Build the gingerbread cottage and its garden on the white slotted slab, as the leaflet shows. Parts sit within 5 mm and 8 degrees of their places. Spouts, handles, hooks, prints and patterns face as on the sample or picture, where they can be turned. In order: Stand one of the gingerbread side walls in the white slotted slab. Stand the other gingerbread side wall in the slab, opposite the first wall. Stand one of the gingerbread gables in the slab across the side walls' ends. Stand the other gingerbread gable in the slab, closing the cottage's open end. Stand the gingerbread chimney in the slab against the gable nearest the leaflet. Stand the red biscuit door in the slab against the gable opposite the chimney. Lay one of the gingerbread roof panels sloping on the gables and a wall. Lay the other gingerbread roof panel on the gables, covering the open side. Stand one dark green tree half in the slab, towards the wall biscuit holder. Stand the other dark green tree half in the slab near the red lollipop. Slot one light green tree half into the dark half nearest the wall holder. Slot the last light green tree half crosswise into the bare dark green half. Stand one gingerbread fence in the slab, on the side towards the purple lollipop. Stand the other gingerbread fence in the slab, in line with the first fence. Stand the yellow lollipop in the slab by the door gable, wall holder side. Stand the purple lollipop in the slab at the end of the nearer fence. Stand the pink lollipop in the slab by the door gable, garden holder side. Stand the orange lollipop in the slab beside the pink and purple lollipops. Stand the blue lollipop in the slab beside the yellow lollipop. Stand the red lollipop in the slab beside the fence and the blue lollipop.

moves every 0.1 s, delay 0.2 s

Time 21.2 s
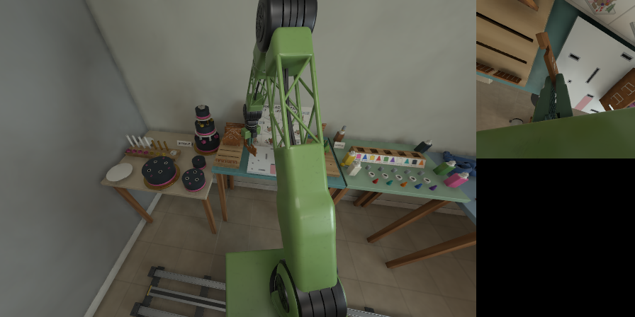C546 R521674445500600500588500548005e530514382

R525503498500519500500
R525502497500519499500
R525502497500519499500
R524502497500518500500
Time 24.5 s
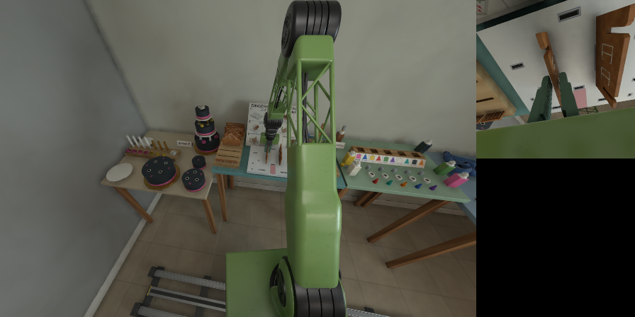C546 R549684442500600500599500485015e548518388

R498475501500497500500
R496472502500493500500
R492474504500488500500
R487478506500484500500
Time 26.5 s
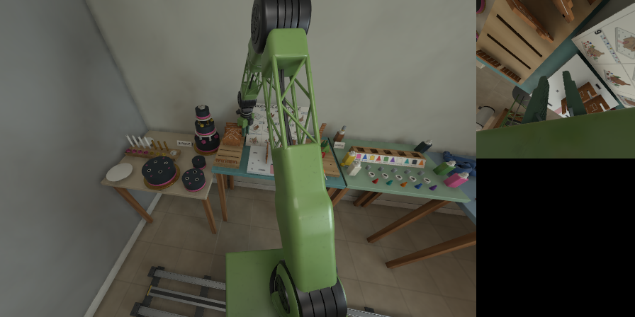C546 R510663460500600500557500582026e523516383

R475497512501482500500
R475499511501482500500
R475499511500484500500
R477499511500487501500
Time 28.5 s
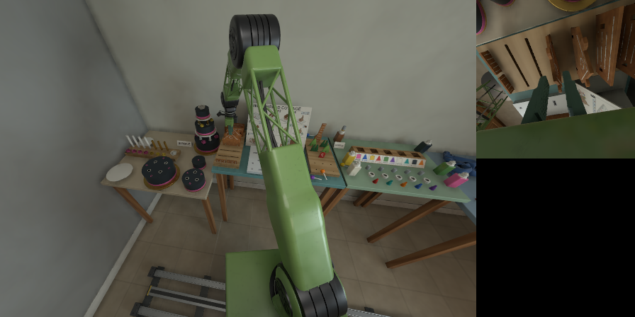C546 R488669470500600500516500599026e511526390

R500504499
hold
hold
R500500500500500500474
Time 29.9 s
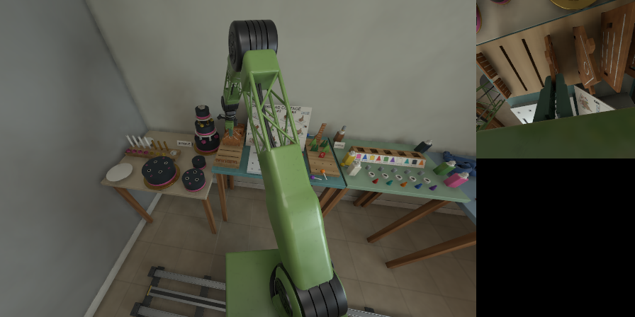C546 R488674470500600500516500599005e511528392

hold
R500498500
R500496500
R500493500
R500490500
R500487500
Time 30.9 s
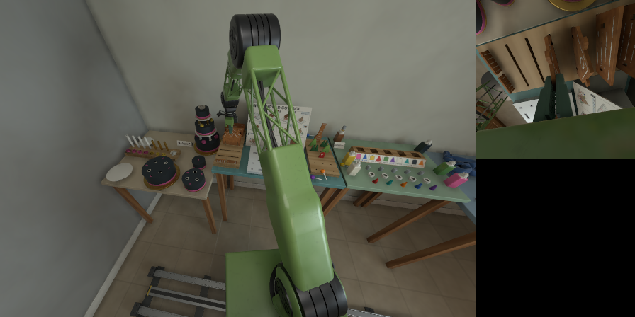C546 R490667470500600500516500599005e512524389

R541478490
R548476488
R550476488
R550476488
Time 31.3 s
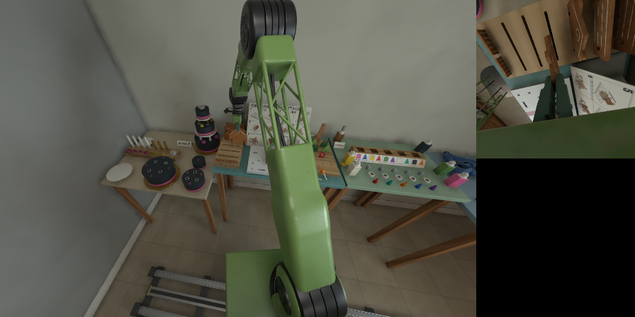C546 R506658466500600500516500599005e523516383

R550477489
R551481489
R553486489
R554492488
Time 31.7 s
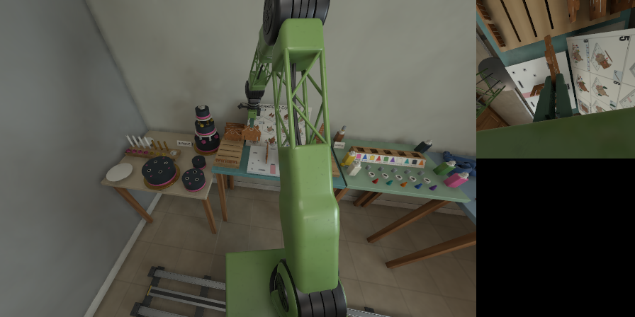C546 R528649461500600500516500599005e536507376

R554498486
R552502486
R548502487
R535503491
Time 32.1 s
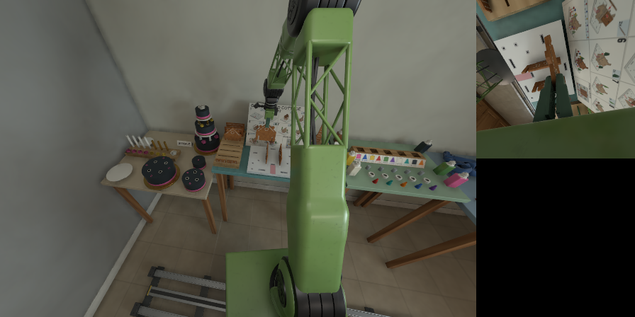C546 R548647456500600500516500599005e546504373

R521505494
R509508497
R503510499
R500507500
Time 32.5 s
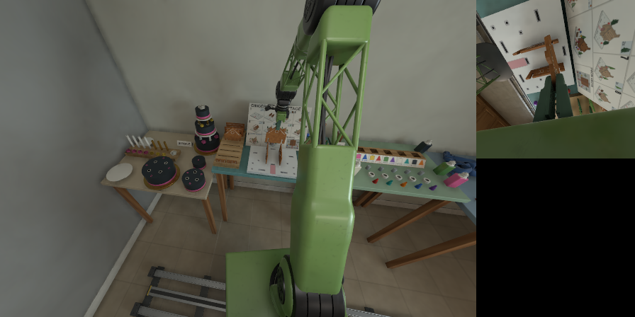C546 R561649452500600500516500599005e555503371

hold
hold
hold
R500506500
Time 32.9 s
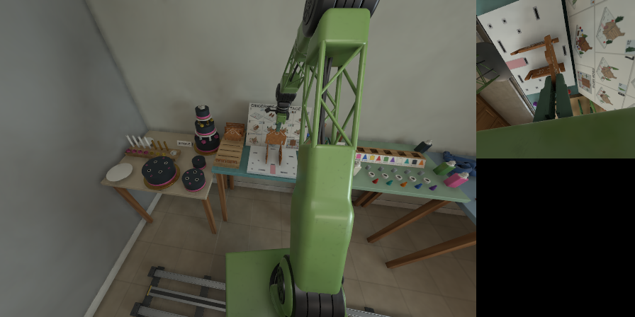C546 R561651452500600500516500599005e555504373

R500512500
R500518501
R500520500
R500520500
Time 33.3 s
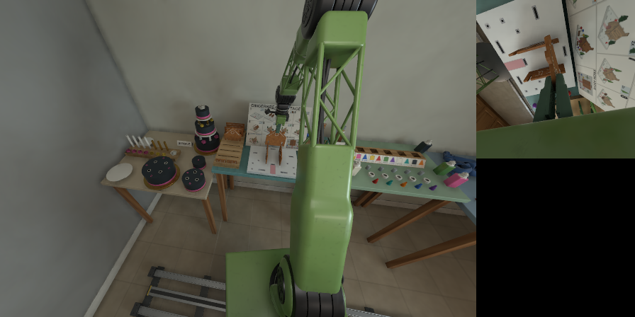C546 R561656452500600500516500599005e556506375

R500518500
R500515501
R500515500
R500515500
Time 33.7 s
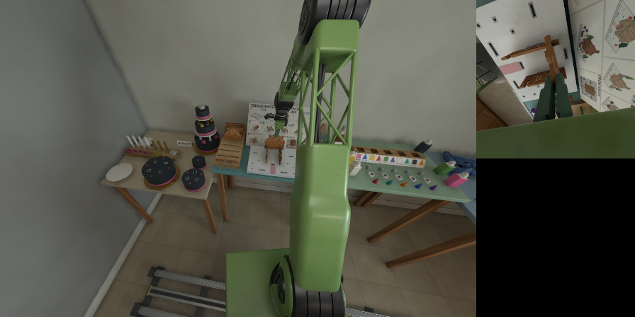C546 R561663453500600500516500599005e556510380

R500513500
R500509500
R500507500
hold
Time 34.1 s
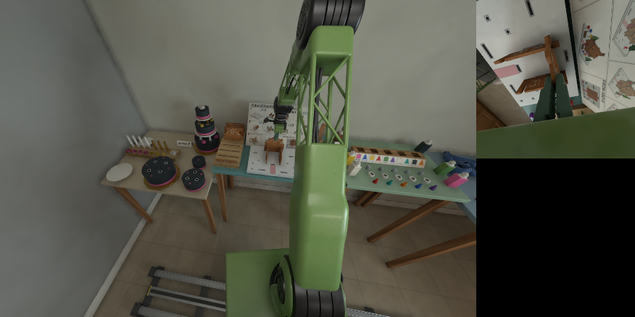C546 R561669453500600500516500599005e556514383

hold
hold
R500501500500500500510
R500501500500500500509
hold
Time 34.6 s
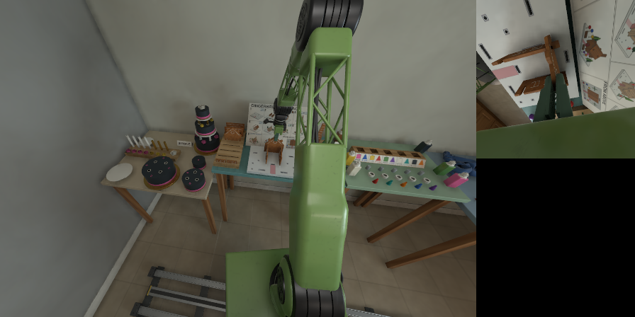C546 R561670453500600500516500599005e556514384

hold
hold
hold
R500497500
R500494500
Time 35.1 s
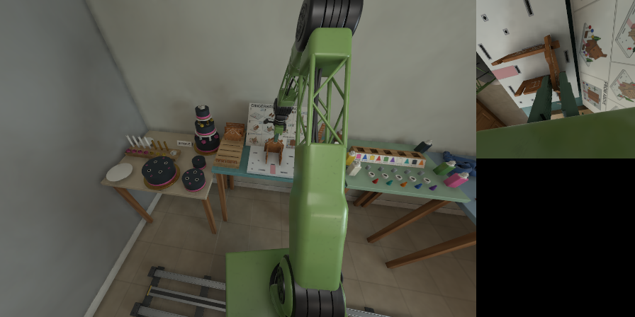C546 R561670453500600500516500599015e556514384

R500489500
R500485500
R500484499
R499485500500500500511
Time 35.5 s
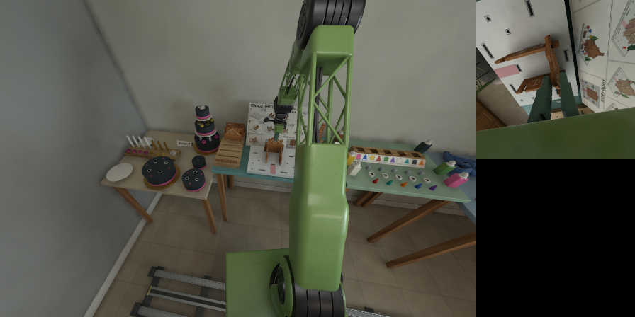C546 R561666453500600500516500599015e556512381

R492490504
R483495508
R470499514
R459499520
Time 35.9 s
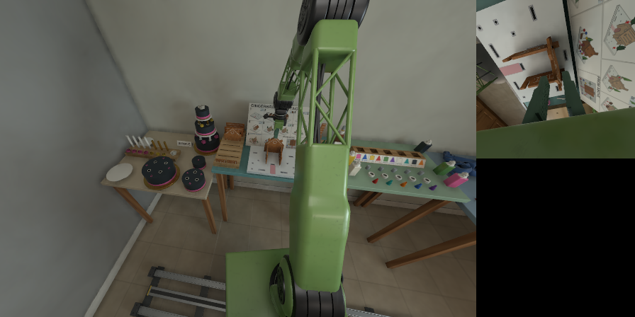C546 R558661454500600500516500599026e554510379

R452499523
R450499523
R449499523
R449500522
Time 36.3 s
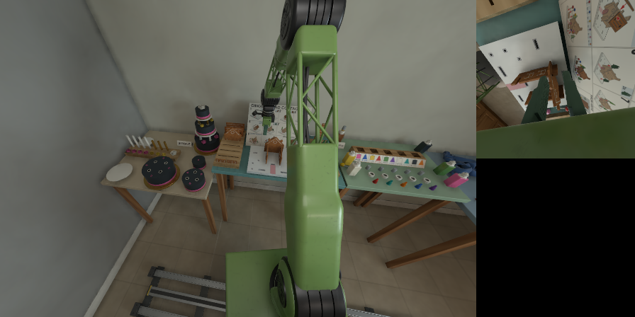C546 R539661463501600500516500599026e542514384

R449500522
R449499523
R449500523
R450501523
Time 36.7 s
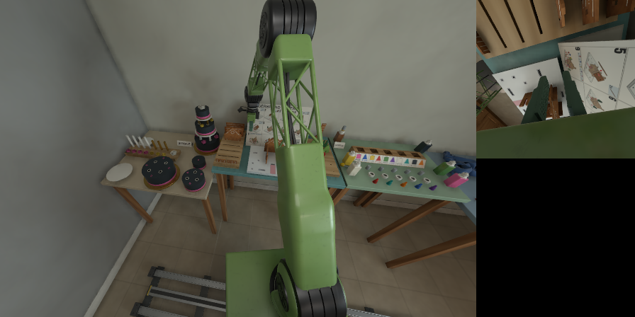C546 R516660473501600500516500599026e529520388

R452501521
R456501520
R468502515
R480503509
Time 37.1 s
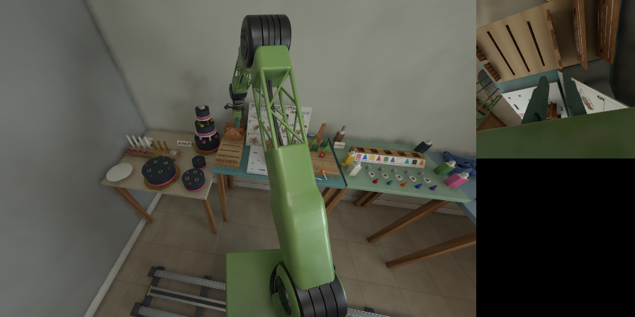C546 R498661481501600500516500599026e519526392

R492506504
R497510501
R500508500
hold
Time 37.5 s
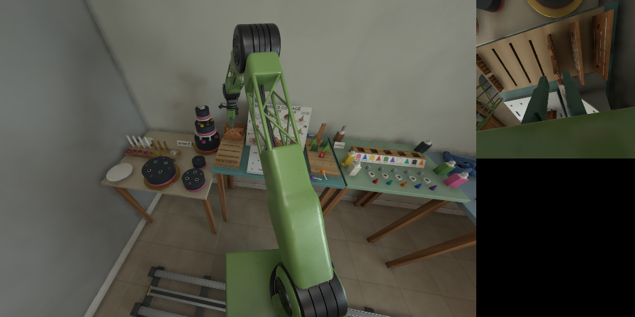C546 R490664485500600500516500599026e513531395

hold
hold
R500507500
R500513500
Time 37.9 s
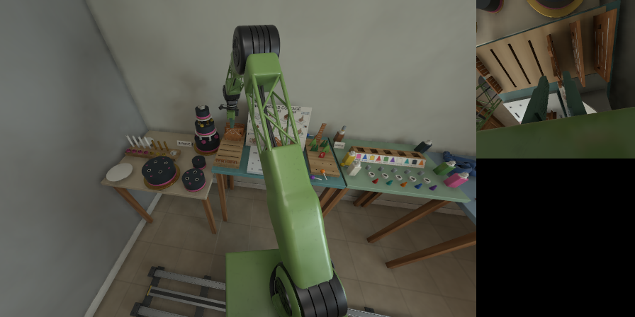C546 R490664484500600500516500599026e513531395

R499519500
R500519500
R500515500
R500511500
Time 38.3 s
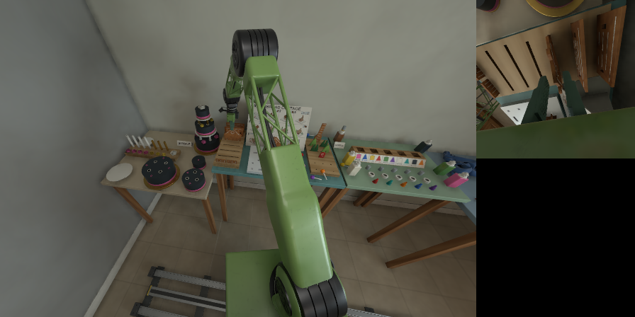C546 R490670484500600500516500599026e513534397

hold
R500501500
R500500500500500500474
R500500500
